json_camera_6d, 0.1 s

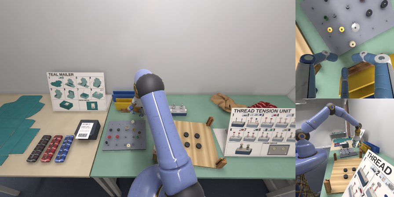R -65 105 897, -9 81 58, -54 -53 65, 38, tips 0 -27 132, 23 14 133, -23 13 133. Base. Camera 788, 0 -72 -69
{"arm": {"position": [-0.065, 0.105, 0.897], "rotation": [-0.835, 0.256, -0.487, -0.543, -0.530, 0.652], "gripper": 0.038, "thumb": [0.000, -0.027, 0.132], "index": [0.023, 0.014, 0.133], "middle": [-0.023, 0.013, 0.133]}, "base": [0.000, 0.000, 0.000]}

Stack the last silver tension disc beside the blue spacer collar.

{"arm": {"position": [-0.106, 0.139, 0.887], "rotation": [-0.758, 0.290, -0.584, -0.643, -0.478, 0.598], "gripper": 0.037, "thumb": [0.000, -0.028, 0.132], "index": [0.023, 0.014, 0.133], "middle": [-0.023, 0.014, 0.133]}, "base": [0.000, 0.000, 0.000]}
